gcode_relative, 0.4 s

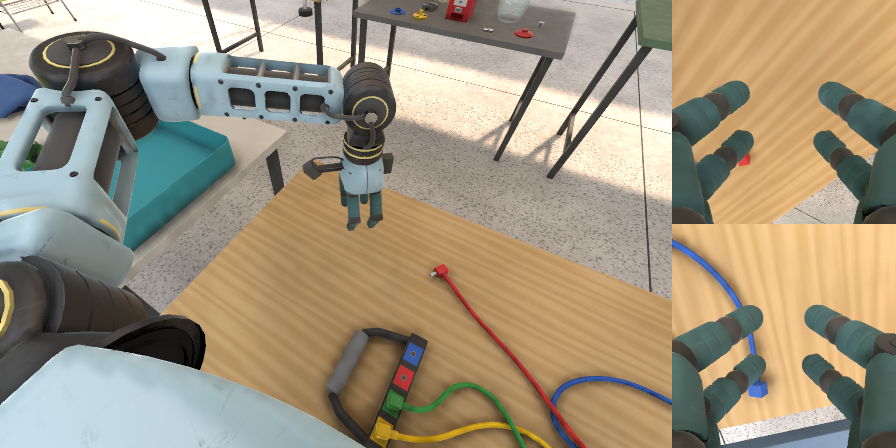R 517 -359 151, 10 21 -97, 98 -20 5, 24, tips 19 -20 131, 19 20 131, -19 20 131, -19 -21 131. L 455 188 161, 0 0 -100, 77 64 0, 41, tips 18 29 131, 19 -29 131, -19 -29 131, -19 29 131. Base. Camera 120 38 589, 53 31 -79, 51 -86 0

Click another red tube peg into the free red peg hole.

T1 G91 G1 X-0.4 Y-0.1 Z0.2
T2 G91 G1 X8.6 Y-24.9 Z-3.2 A0.0 B0.1 C-11.1 S41.3
